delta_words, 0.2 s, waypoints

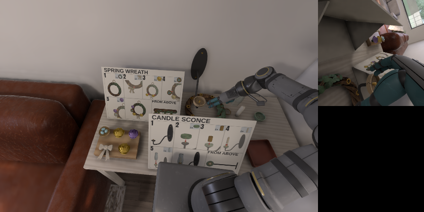R 280 575 417, -6 96 28, -98 0 -22, 76, tips 12 -5 104, 18 84 105, 3 84 105. Base. Camera 777, 0 82 58, 100 0 0

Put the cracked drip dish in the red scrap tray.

R left 55 up 12 away 17 tipaway 6 tipleft 1 close 1t500500500i500500500m500500500 B500500500
